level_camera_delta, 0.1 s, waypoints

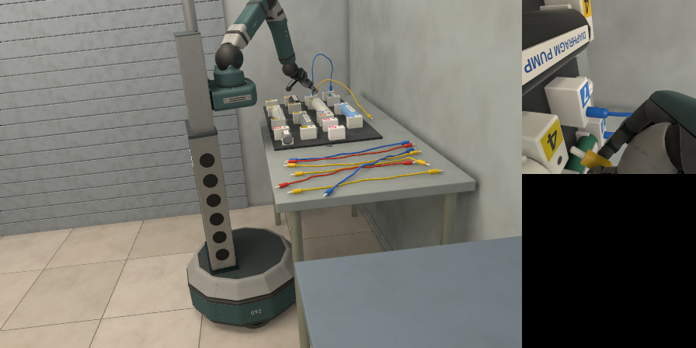R 244 460 2164, 72 69 9, -5 -9 99, 3, tips 16 35 124, 16 59 125, 7 45 62. Base. Camera 1371, -4 39 92, 100 10 0

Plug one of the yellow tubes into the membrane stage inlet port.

R500500500500501500497t499508498i501492498m500500501 B500500500
